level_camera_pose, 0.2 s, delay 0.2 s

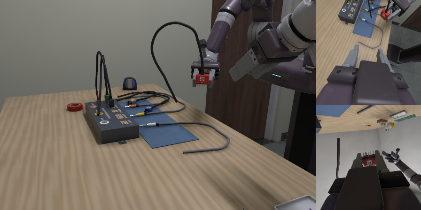R 145 200 849, -24 22 -95, 97 -1 -25, 39. L 200 117 600, -38 66 65, 87 1 50, 56. Camera 366, 0 31 95, 100 -1 0
R536550462476522405597499475039 L550529400462566565587501550056

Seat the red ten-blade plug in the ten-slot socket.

R536550462476522405597499475029 L541536425491570571599502510056
